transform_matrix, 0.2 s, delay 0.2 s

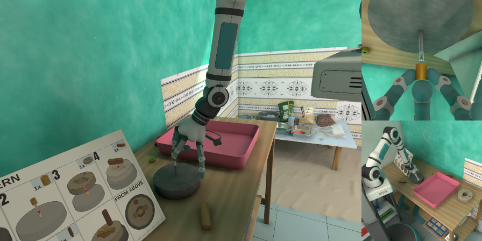R 531 314 125, 41 41 -81, 8 87 48, 86, tips 0 -119 128, 110 -36 130, 9 11 147, 13 -17 93, -15 -4 149. Base. Camera 34 729 489, 69 -63 -34, -70 -71 -10
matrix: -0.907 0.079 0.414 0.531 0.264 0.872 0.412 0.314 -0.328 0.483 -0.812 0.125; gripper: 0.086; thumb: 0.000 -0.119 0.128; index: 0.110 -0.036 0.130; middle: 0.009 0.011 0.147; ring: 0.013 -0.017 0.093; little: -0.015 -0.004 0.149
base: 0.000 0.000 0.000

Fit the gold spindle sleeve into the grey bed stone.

matrix: -0.911 0.057 0.408 0.531 0.237 0.883 0.405 0.314 -0.338 0.466 -0.818 0.123; gripper: 0.072; thumb: 0.000 -0.119 0.127; index: 0.112 -0.036 0.129; middle: 0.000 0.003 0.142; ring: 0.013 -0.017 0.094; little: -0.003 0.002 0.143
